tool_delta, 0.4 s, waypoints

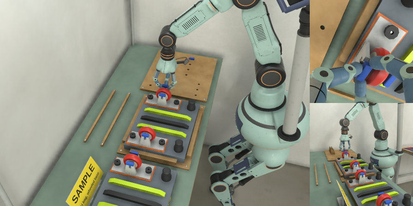R 60 959 1166, -1 100 -2, -30 -3 -96, 20, tips 0 -7 145, 20 10 146, -22 11 146. Base. Camera 1074, 1 68 73, 100 -1 0

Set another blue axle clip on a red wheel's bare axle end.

R500499507496499501485t500503498i491497496m509497497 B500500500
